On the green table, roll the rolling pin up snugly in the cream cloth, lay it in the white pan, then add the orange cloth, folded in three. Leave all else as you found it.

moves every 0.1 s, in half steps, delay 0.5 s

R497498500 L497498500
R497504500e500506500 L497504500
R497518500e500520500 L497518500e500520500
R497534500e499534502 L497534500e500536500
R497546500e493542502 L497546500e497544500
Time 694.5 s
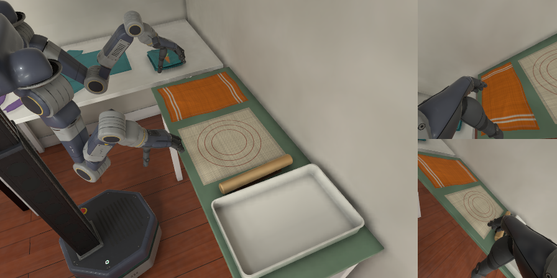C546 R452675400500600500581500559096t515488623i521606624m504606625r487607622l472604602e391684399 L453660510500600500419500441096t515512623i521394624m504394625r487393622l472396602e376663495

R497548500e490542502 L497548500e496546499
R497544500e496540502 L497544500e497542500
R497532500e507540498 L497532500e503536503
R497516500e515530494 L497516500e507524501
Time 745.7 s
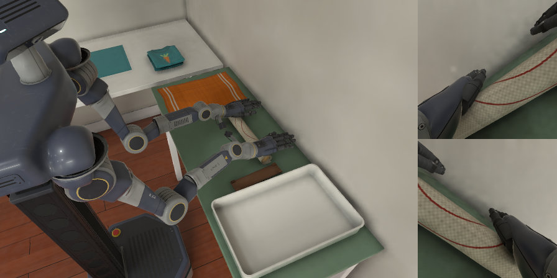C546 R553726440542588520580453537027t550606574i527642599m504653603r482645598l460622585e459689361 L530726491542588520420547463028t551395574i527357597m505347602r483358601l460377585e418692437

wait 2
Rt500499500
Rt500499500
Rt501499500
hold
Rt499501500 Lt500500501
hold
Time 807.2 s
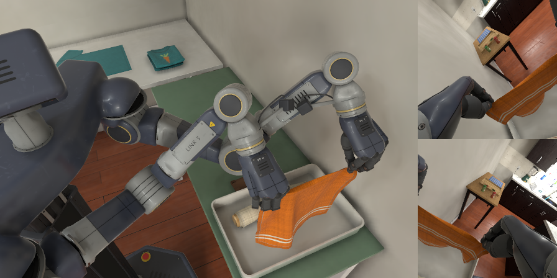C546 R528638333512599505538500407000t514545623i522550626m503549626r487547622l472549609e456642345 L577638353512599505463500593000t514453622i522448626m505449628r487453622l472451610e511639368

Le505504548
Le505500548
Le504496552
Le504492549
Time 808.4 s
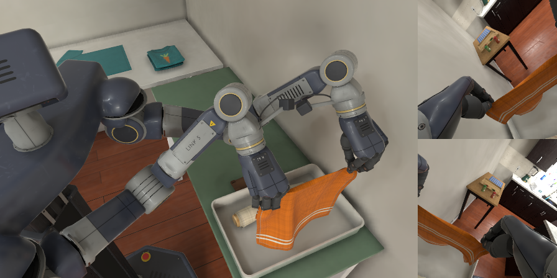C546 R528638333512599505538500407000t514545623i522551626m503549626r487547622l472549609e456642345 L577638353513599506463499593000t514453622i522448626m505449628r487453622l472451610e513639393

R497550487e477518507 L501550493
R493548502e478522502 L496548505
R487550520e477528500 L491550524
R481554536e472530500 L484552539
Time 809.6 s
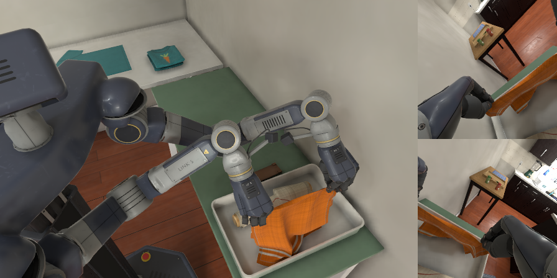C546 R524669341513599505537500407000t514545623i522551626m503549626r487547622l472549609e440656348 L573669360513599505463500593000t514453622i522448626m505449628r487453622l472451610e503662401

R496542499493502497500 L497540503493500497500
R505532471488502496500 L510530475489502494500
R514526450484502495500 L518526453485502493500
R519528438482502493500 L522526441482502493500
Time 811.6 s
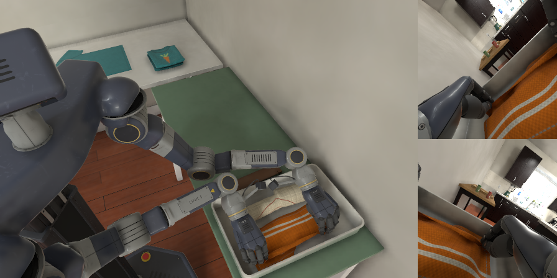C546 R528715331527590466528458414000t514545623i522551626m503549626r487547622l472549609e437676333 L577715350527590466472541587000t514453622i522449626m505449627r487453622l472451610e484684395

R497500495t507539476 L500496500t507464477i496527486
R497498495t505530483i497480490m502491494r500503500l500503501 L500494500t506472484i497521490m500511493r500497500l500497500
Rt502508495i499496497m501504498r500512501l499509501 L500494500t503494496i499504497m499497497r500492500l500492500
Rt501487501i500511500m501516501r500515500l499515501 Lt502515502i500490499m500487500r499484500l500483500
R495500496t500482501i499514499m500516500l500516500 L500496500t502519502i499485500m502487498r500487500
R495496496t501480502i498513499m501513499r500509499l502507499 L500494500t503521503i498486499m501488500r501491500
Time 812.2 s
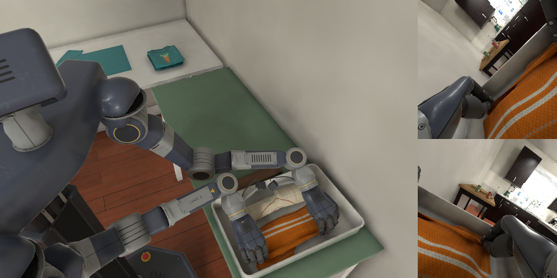C546 R528715331528590466528458414000t514545623i522551626m503549626r487547622l472549609e437676333 L577715350527590465472542586000t514453622i522449626m505449627r487453622l472451610e483684395

R497494497t500490501i499507500m500504499l501505499 L498492499t501510501i499493500m501495499r501495500l501495500
R500490497t500498500i500501500m500500499 L497490497502500501500t500502500i500500499
R498480499503500500500m500498500 L497482497504498501500i501502500
R498470499504500501500 L497470500504498501500
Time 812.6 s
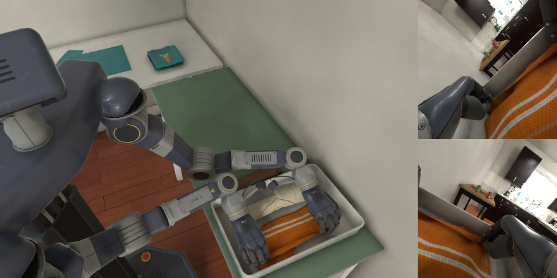C546 R528715331528590466528458414000t514544622i522555626m504556626r487557622l471557610e437676333 L578715350527590465473542586000t512455622i522445626m503445626r487445622l472443610e483684395

R496458499507498503500 L496456502507498503500
R493446502509496505500 L492444504509498505500
R483442502511494506500 L482440513509494505500
R473442502509488508500 L470442525509488508500
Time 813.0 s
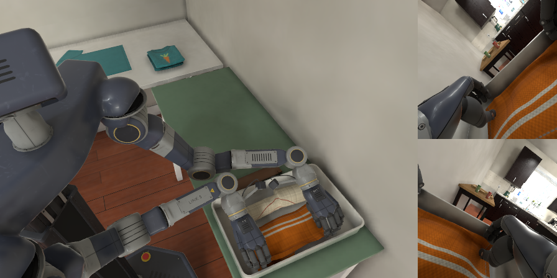C546 R528714331527590466528458414025t515527624i521567625m504567625r487566621l472567609e437677333 L578714350527590465472542587025t515473624i521433625m504434625r488435622l473433610e484683396

R460444501509482508500e461506507 L454444538511482509500
R451444504510478510500 L443444549511478512500
R446444503508476512500 L439444554510476513500
R446446503508476512500 L439444554510476513500
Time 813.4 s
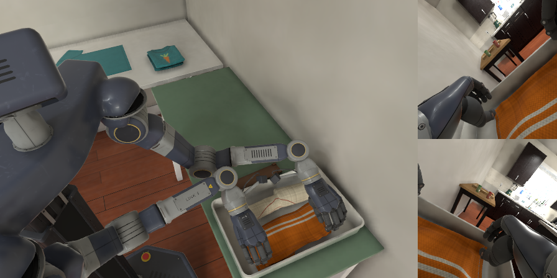C546 R527705331526592471531464412023t515528624i521566625m504565625r487566621l472568609e435676334 L577705351526592471470536588023t515472624i521435625m504434625r488435622l473432610e485682397

R448448501510476510500 L440448552508476512500
R452452502510478510500 L446452549510478510500
R462464503507482508500 L460462537508484509500
R476476501503488505500 L474474523505490507500
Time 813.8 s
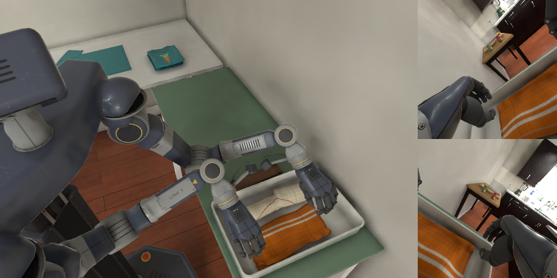C546 R519692332522596481544473414023t515528624i521566625m504565625r487566621l472568609e427677335 L568692360523596481456527586023t515472624i521435625m504434625r488434622l473432610e480685400

R488488498 L487488510
L496496502502498501500
hold
L497498497
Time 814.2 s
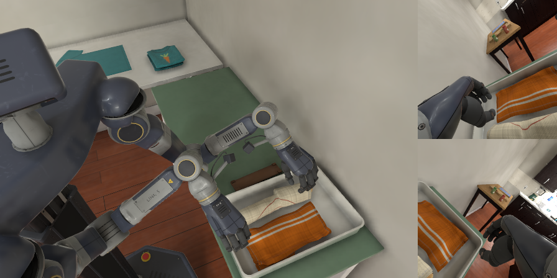C546 R508681333517598492561483422023t515528624i521566625m504565625r487566621l472568609e421678336 L555681372517598491439517577023t515472624i521435625m504434625r488434622l473432610e477687402

hold
hold
hold
L497498497
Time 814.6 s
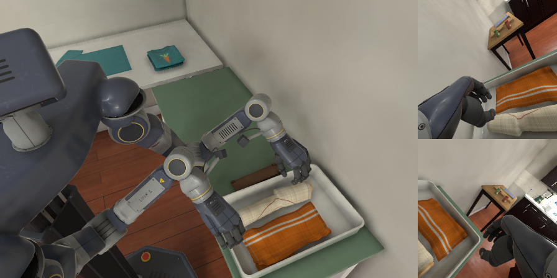C546 R505678334515599494565486426023t515528624i521566625m504565625r487566621l472568609e420678336 L552678375515599494435514575023t515472624i521435625m504434625r488434622l473432610e477686403

R497498497
hold
hold
hold
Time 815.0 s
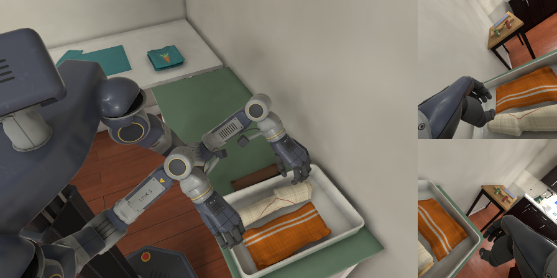C546 R505678334515599494565486426023t515528624i521566625m504565625r487566621l472568609e420678336 L552678375514599495435514574023t515472624i521435625m504434625r488434622l473432610e477686403

L498498499
hold
hold
hold
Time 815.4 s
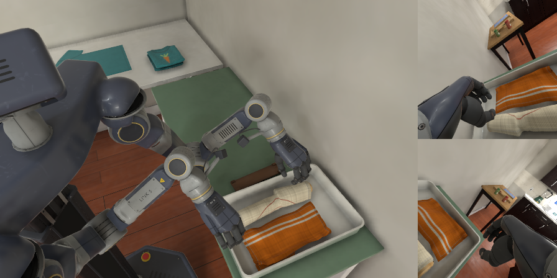C546 R505678334515599494565486425023t515528624i521566625m504565625r487566621l472568609e420678336 L552678375514599495435514574023t515472624i521435625m504434625r488434622l473432610e477686403

done
